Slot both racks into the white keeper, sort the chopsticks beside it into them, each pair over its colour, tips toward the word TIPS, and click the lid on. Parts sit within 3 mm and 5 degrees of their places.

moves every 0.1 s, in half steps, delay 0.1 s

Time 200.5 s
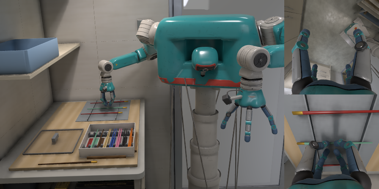C517 R449638659500600500432501573020t500483624i517500623m500517623r484500623e514570688 L580596458501600500406500534126t500573623i573500623m500427623r427500623e647542483

R501516503501496503500e508518491
R501522503500496500500e509528484
R500524500t500503500i498500500m500498500r502500500e507530483
R500518500t500506500i495500500m500495500r506500500e506526485
Rt500506500i495500500e507520488
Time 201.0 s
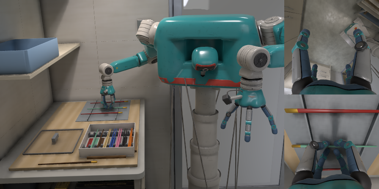C517 R449644659500600500430500571016t500486624i515500623m500515623r485500624e516576684 L580596458501600500406500534126t500573623i573500623m500427623r427500623e648542483

Rt500506500i494500500m500495500r506500500
Rt500501500i494500500m500495500r502500500
Rt500501499i496500500r501500499
Rt500506497i494500497m500494497r508500496
Rt500510495i490500493m500490494r513500493
Rt500512494i486500491m500487491r516500491
R500496500i487500492m500487492
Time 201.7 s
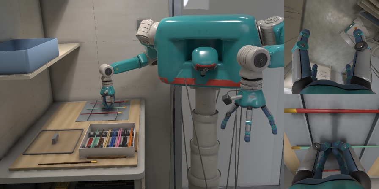C517 R449644659500600500430500572007t500490624i510500623m500511623r489500623e516577684 L580596458501600500406500534126t500573623i573500623m500427623r427500623e647542483

R501486498i488500493e504508495
R500470489500504500500r514500493e507518488
R500448465500514500500e499522487
R498438440500526500500e482524486
R497450411500538500500i490500494m500489494r514500492e463534480
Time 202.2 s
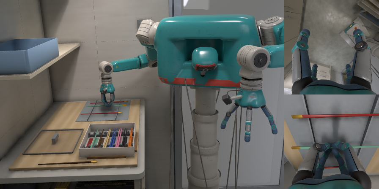C517 R449638655500600500434500575006t500491623i509500622m500509622r490500623e517580682 L580596458501600500406500534126t500573623i573500623m500427623r427500623e647542483

R497466392498546499500e448544469
R497484385499548497500e434544465
R496494383499548497500e419528471
R496496383498548499500t500507496i494499497m499494497r510499495e405510478
R497496385498550499500t500506497i495499498m499495498r509499496e396504473
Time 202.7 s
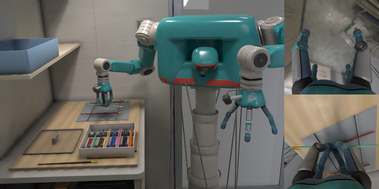C517 R448631627500600500468500595005t500491623i509500622m500509622r490500623e501589675 L580596458500600500406500534126t500573623i573500623m500427623r427500623e648542483

R500498384499550497500e389502459
R498498384499550497500i495499497m499494497r510499495e387500444
R498498384498552499500i495499497m499494497r510499494e388496432
R497498385498550499500i495499497m499494497r510499494e394494422
R497496385499550497500t500507496i495499497m499495497r510499494e399488411
